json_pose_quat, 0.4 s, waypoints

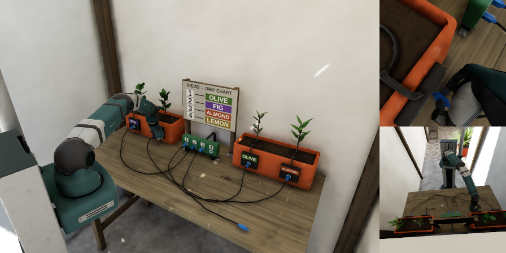R 640 465 53, 5 71 -71, 26 -69 -67, 3, tips 18 34 107, 18 58 109, 6 46 62. Base. Camera -103 -739 847, 58 67 -46, 75 -66 -1
{"arm": {"position": [0.640, 0.465, 0.053], "rotation": [0.376, -0.917, -0.109, -0.072], "gripper": 0.003, "thumb": [0.018, 0.034, 0.107], "index": [0.018, 0.058, 0.109], "middle": [0.006, 0.046, 0.062]}, "base": [0.000, 0.000, 0.000]}

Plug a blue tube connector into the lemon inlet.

{"arm": {"position": [0.650, 0.468, 0.055], "rotation": [0.377, -0.915, -0.124, -0.075], "gripper": 0.001, "thumb": [0.021, 0.056, 0.093], "index": [0.024, 0.036, 0.093]}}
